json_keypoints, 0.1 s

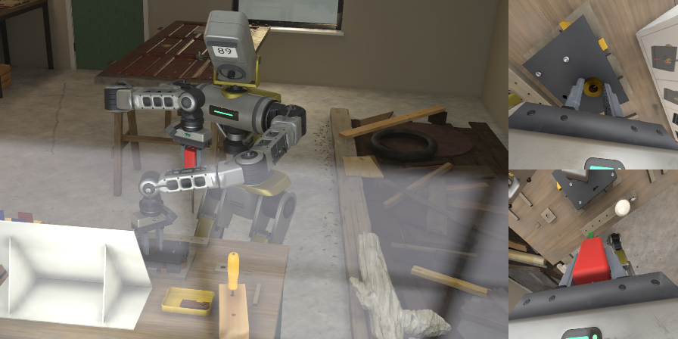R 328 40 271, 0 0 -100, 6 -100 0, 42. L 512 34 65, 0 0 -100, 94 -34 0, 34. Base. Camera 1733 1149 1027, -78 -49 -39, -55 84 3
{"right": {"points": [328.4, 39.7, 390.5, 326.3, 70.5, 270.5, 330.1, 8.8, 270.5]}, "left": {"points": [512.1, 33.9, 185.3, 537.2, 24.4, 65.3, 486.7, 42.8, 65.3]}, "base": [0.0, 0.0, 0.000]}

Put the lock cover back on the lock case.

{"right": {"points": [327.9, 39.7, 391.7, 326.2, 65.4, 271.7, 329.3, 13.9, 271.7]}, "left": {"points": [512.1, 32.9, 186.3, 521.2, 29.2, 66.3, 502.4, 36.1, 66.3]}}
